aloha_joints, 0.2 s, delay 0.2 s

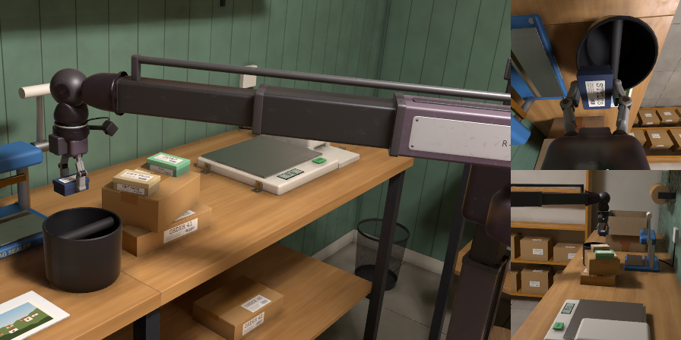R joints 61 226 239 0 -90 -60, 507 -828 1096, 0 -1 -100, 1 100 -1, 39. Torso joints 791. Camera 1217 136 1581, -76 -55 -35, -61 79 7
[1.066, 0.226, 0.239, -0.002, -1.566, -1.053, 0.56, 0.791]

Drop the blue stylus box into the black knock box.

[1.066, 0.226, 0.239, -0.002, -1.566, -1.053, 0.54, 0.768]
